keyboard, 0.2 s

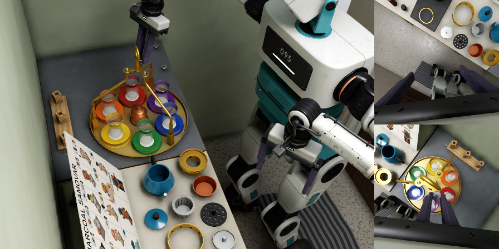R -92 1080 1197, -17 97 -16, -70 0 71, 22. L 318 1094 750, 0 100 0, -83 0 55, 128. Base. Camera 1352, 4 76 65, 100 -5 0

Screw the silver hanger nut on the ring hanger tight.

R> d1 s3 e24 x22
